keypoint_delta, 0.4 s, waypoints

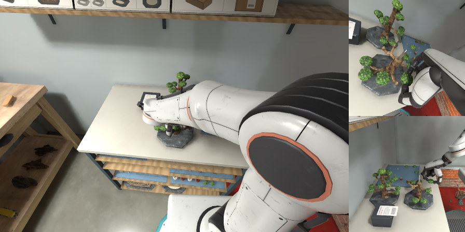R 15 637 459, 0 100 0, 67 0 74, 21, tips 24 37 154, 24 96 156, 9 64 89, -15 60 80, -31 59 72. Base. Camera 786, 0 76 65, 100 0 0

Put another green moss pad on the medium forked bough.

R495504500511500511490500488t500506498i501493498m500499501r500500500l501500500
